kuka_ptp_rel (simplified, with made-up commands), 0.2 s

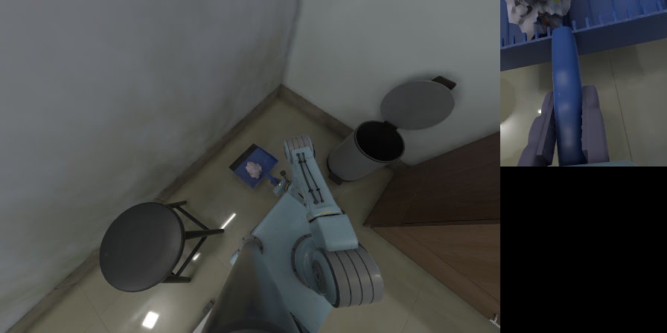R joints -48 103 -13 105 -7 -101 -157, 305 305 109, 1 81 -58, 100 -1 1, 21. Torso joints 135. Camera -18 222 1096, 27 24 -93, 67 -74 0

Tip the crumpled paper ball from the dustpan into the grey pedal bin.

GRIP(0.0)
